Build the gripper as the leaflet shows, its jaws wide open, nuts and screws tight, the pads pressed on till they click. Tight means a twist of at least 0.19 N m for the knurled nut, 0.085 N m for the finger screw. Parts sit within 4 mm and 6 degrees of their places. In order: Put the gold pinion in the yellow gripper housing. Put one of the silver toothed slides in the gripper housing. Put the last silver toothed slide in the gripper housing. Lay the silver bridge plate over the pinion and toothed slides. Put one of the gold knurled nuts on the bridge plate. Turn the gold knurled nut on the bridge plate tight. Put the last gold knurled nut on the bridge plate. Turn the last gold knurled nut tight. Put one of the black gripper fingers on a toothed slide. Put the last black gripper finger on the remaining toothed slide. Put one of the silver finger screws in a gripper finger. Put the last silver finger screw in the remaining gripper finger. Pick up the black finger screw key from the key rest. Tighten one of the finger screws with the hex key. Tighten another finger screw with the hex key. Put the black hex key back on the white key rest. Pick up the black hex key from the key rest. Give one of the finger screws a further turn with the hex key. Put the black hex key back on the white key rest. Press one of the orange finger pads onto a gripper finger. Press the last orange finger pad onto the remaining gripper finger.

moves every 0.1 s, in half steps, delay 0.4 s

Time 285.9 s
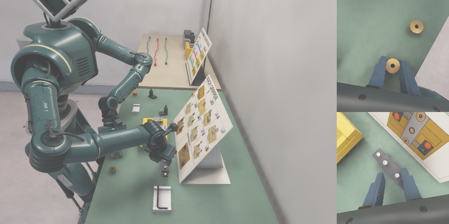C532 R503668425522590537586500448030e432602363 L452675441517587455407500464023e471609532

L542428550500482500500
L550436558502482500500
L557448564502484500500
L559458568500484500500
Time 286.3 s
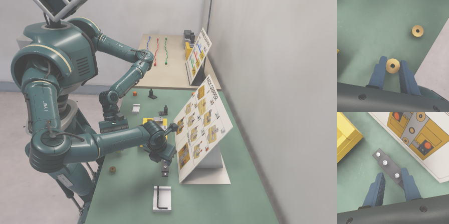C532 R503668425522590537586500448030e432602363 L456665444520587456409500458023e474602538

L561474570500482500500
L557492568500484500500e491480572
L542508548500490500500
L524518528500494500500
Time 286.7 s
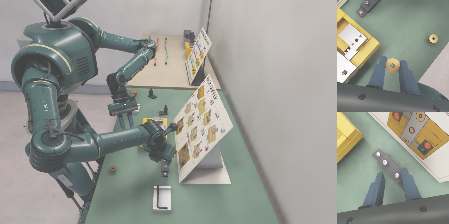C532 R503668425522590537586500448030e432602363 L467652458526588459415500447023e476594553

R500500500 L510516512500496500500
hold
hold
hold
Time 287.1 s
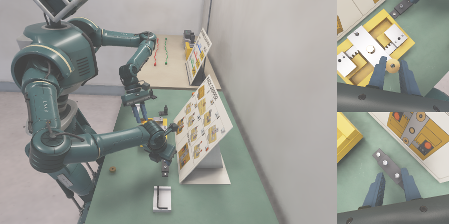C532 R503668426522590537586500448030e432602363 L478651471530587462421500438023e474592565

L500506500
L500512500
L500514500
L500512500
L498514500
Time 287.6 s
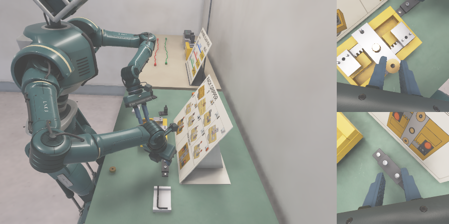C532 R503668426522590537586500448030e432602363 L479653471530587462422500438023e474593565

L498516500
L500512500
hold
hold
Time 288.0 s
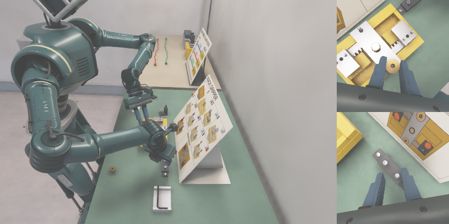C532 R503668426522590537586500448030e432602363 L479655471530587462422500437023e474595565

L498504498500514500500
L498504498500530500500
L498504498500534500500
L498504500500532500515
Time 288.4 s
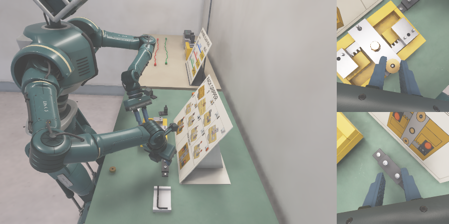C532 R503668426522590537586500448030e432602363 L479657471530587462422500437023e474596565

L500504500500520500511
hold
hold
L500500500502500500500
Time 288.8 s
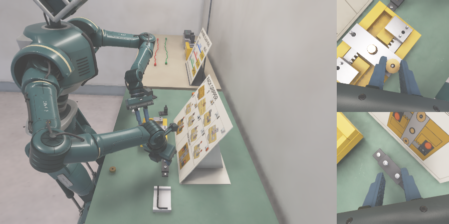C532 R503668426522590537586500448030e432602363 L478657471522587456411500454024e473594568

L500500500510500504500
L500502502516500508500
L500502502522500510500
L500502502526500510500e512472452
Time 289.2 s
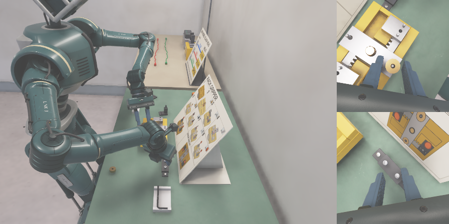C532 R503668426522590537586500448030e432602363 L478658471520587455409500460034e473593569

L500500502528500510500
L500502502530500512500
L500500502528500512500
L500498502528500510500
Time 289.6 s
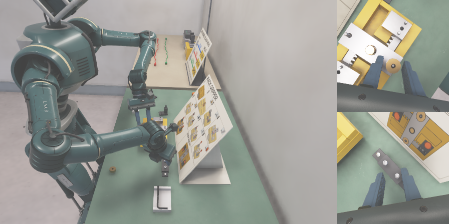C532 R503668426522590536586500448030e432602363 L478658471514593467408500460034e475590563

L500498504524498510500
L500500502518498508500
L500500502510500504500
hold
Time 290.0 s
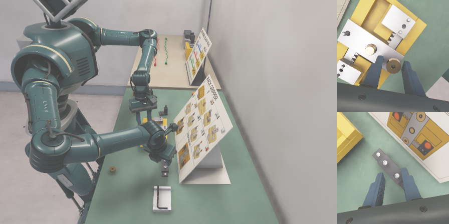C532 R503668426522590537586500448030e432602363 L478658472505599488408500460034e477586552

L500500500
L500500500500500500466
hold
hold
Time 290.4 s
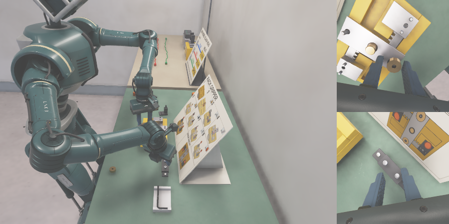C532 R503668426522590537586500448030e432602363 L478658472500600500408500460034e477585545

hold
L504500500500506500500
L504502502502542500500
L504502502502580500500
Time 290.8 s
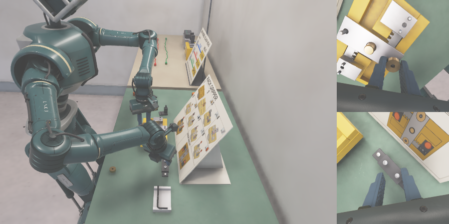C532 R503668426522590537586500448030e432602363 L477658472500600500408500460024e477585545

L504502502502596500500
L504502502502598500500
L504502502502600500500
L504502502502600502500
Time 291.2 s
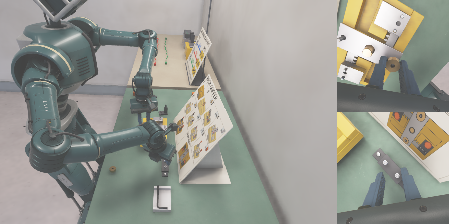C532 R503668426522590537586500448030e432602363 L477658472500600500402500481023e477585545

L504502502502600502500
L504500502502600502500
L504500502502600500500
L504500502502598500500
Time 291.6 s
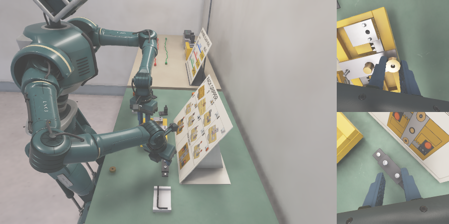C532 R503668426522590537586500448030e432602363 L477658472500600500420500560023e477585545

L504500502502598500500
L504500502504600500500
L504500502504600500500
L504500502504600500500
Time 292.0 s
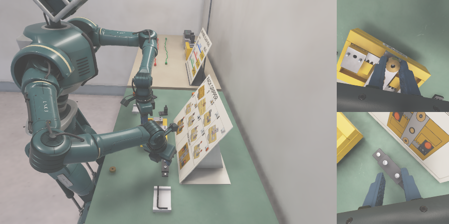C532 R503668426522590537586500448030e432602363 L478658472500600499474501597023e477585545

L504500502504600500500
L504500502504600500500
L504500502502600500500
L504500502502592500500
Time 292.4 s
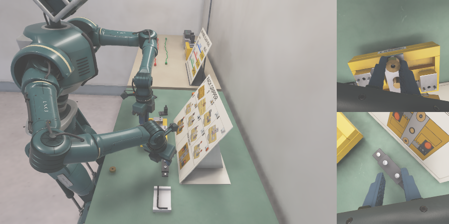C532 R503668426522590537586500448030e432602363 L478658472500600499547501588023e477585545

L504500502502558500500
hold
hold
hold
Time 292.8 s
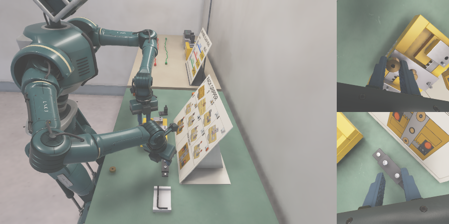C532 R503668426522590537586500448030e432602363 L477658472500600499595501532023e477584545

L504500502500500498514
L504500502500500498510
L502500502
hold
L500500500500478500500
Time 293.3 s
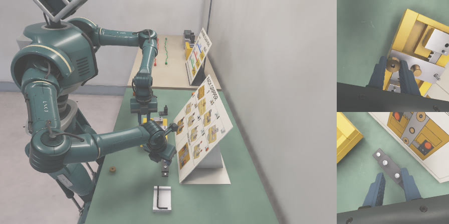C532 R503668426522590537586500448030e432602363 L477658472500600500599501516023e477584544

L500500500500436500500
L500500500500408500500e502498498
L500500500498402498500
L500500500498400498500
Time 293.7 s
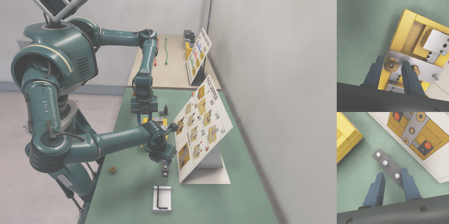C532 R503668426522590537586500448030e432602363 L478658472500600500598500518033e477584545

L500500500498400498500
L500500500498400500500
L498500500498400500500e502498498
L500500500500400498500
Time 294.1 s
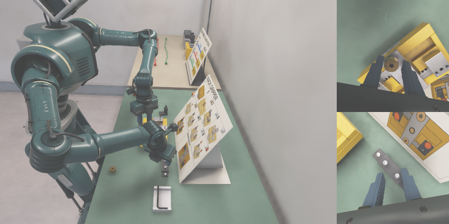C532 R503668426522590537586500448030e432602363 L478658472500600500572500569033e477584544

L500500500500400498500
L500500500498400498500
L500500500498400498500
L500500500498400498500
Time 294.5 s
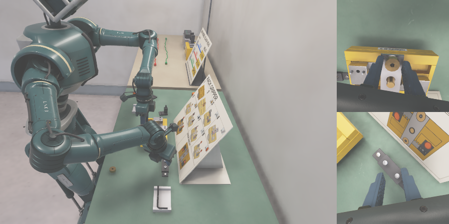C532 R503668426522590537586500448030e432602363 L478658472500600500494500600033e477584544

L500500498498398498500e500498500
L498500500498398500500
L498500500498400500500
L500502500498400498500
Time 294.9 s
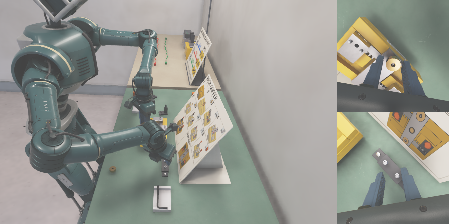C532 R503668426522590537586500448030e432602363 L478658472500600500433500575033e477585544

L500500500500400498500
L500500500500400498500e500498498
L500500500498400498500
L500500500498400498500
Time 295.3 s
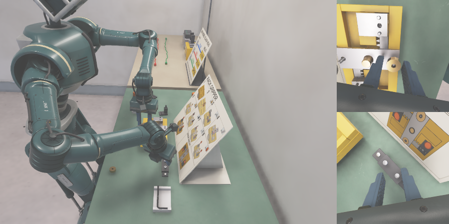C532 R503668426522590537586500448030e432602363 L478658472500600500400500507033e477585545

L500500500498400498500
L500500500498400498500e502494498
L500500500498400500500
L500500500500400500500
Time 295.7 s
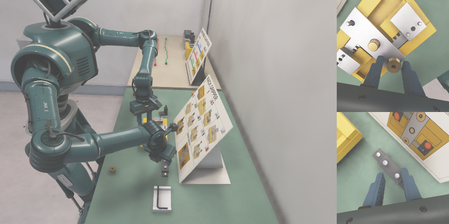C532 R503668426522590537586500448030e432602363 L478658472500600500430500429033e477585545

L500500500500400500500
L498500498498400498500
L500500500498400498500
L500500500500400498500
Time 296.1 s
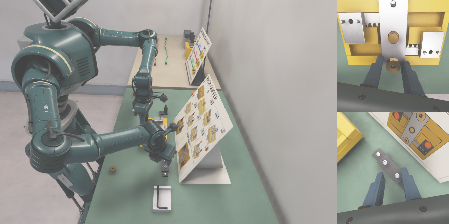C532 R503668426522590537586500448030e432602363 L478658472500600500499500400033e477585545

L500500500500400498500
L500500500498422500500
L500500500498462500500
hold
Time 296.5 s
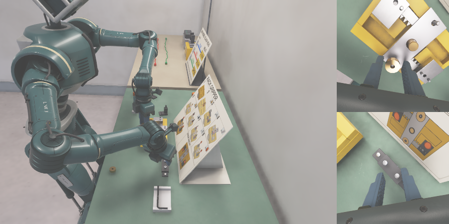C532 R503668426522590537586500448030e432602363 L478658472500600500561500421033e477586545

hold
L500500500500502500467
hold
hold
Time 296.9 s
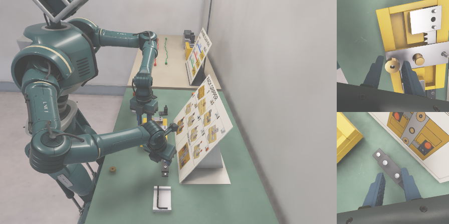C532 R503668426522590537586500448030e432602363 L478658472500600500594500465033e477586545

hold
L502500500502524500500
L502500500502568500500
L502500500502596502500
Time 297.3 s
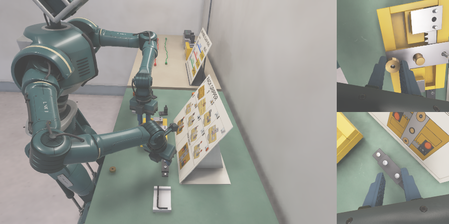C532 R503668426522590537586500448030e432602363 L477658472500600500593500464024e477586545

L502500500502606502500
L502500500502606502500
L502500500502606502500
L502500500502608502500
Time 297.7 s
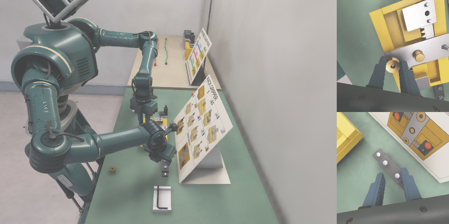C532 R503668426522590537586500448030e432602363 L477658472500600500582500443023e477586545

L502500500502608500500
L502500500502606500500
L502500500502606500500e500490496
L502500502502606500500
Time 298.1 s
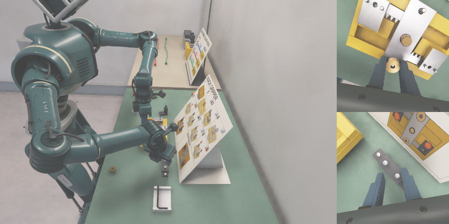C532 R503668426522590537586500448030e432602363 L478658472500600500516500401023e477586545

L502500502504608500500
L502500502504608500500
L502500502502606500500
L502500502502606500500
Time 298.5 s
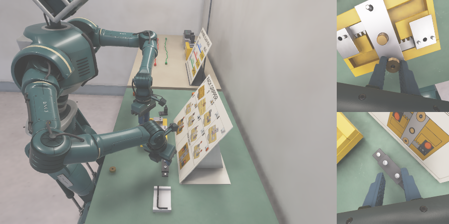C532 R503668426522590537586500448030e432602363 L477659472500600499439499421023e477585545

L502500502504606500500
L502500502504606502500
L502500502502608502500
L502500502502608502500
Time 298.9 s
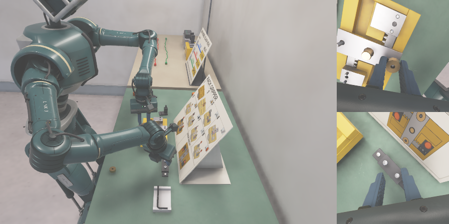C532 R503668426522590537586500448030e432602363 L477659472500600499400500491023e477585545

L502500502502606502500
L502500502502606502500
L502500502504606500500
L502500502504606500500
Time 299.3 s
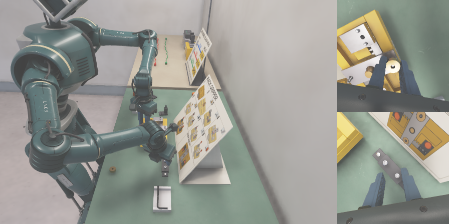C532 R503668426522590537586500448030e432602363 L477659472500600499425500566023e477585545

L502500500504608502500
L502500500504608502500
L502500500502606500500
L502500500502606500500
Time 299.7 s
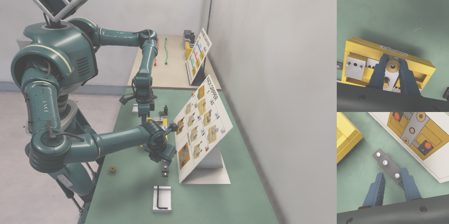C532 R503668426522590537586500448030e432602363 L477659472500600499497501600023e477585545

L502500500502608500500
L502500500502582500500
L502500500502538500500
hold
